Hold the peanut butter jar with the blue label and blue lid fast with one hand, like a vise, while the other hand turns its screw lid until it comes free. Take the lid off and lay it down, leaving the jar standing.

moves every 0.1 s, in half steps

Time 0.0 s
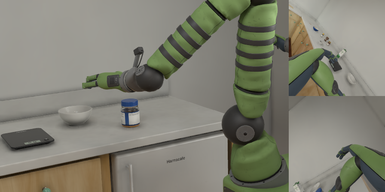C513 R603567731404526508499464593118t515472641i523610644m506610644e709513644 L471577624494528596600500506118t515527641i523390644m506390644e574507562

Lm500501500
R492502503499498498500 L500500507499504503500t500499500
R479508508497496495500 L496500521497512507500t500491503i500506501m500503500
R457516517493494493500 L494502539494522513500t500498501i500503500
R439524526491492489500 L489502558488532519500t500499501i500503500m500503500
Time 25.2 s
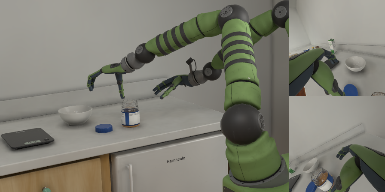C513 R512615751415550486484500599118t515474642i523609643m506608644e631534693 L459605726472589536595532494115t515524642i523394644m506394644e575534653

done
